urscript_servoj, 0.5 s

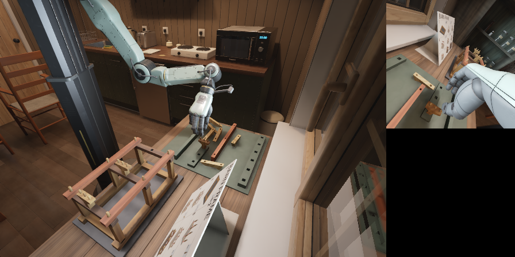R joints 14 25 74 -39 -107 96, 563 -259 100, -2 -3 -100, -50 -87 3, 35, tips 20 29 149, 31 83 150, 9 83 150, -14 48 79. Torso joints 776. Base. Camera 533 -960 594, -1 82 -57, 100 1 -2
servoj([0.2523, 0.4378, 1.2921, -0.6852, -1.8674, 1.6737])
rq_move(178)
set_thumb([0.020, 0.029, 0.149])
set_index([0.031, 0.083, 0.150])
set_middle([0.009, 0.083, 0.150])
set_ring([-0.014, 0.048, 0.079])
set_torso([0.776])
set_base([0.000, 0.000, 0.0000])

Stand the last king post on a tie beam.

servoj([0.2282, 0.4611, 1.1490, -0.6557, -1.7842, 1.7725])
rq_move(177)
set_base([0.000, 0.000, 0.0002])
